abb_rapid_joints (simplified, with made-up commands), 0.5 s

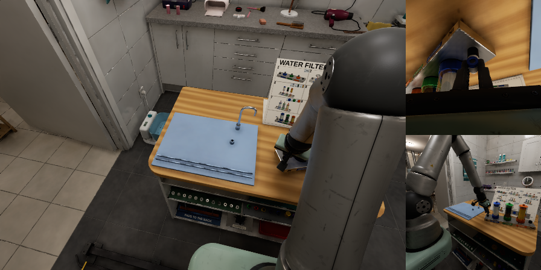R joints -10 25 -16 130 8 1 9, 509 -60 75, 41 -14 -90, 35 94 1, 13. Torso joints 505. Base. Camera 7 166 712, 63 14 -77, 22 -98 0
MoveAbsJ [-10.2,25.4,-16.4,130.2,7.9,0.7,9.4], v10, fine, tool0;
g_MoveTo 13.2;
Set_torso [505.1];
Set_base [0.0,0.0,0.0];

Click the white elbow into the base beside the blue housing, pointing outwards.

MoveAbsJ [-44.5,38.8,-50.2,123.2,23.9,17.1,37.5], v300, fine, tool0;
g_MoveTo 0.0;
Set_base [0.0,0.1,0.0];
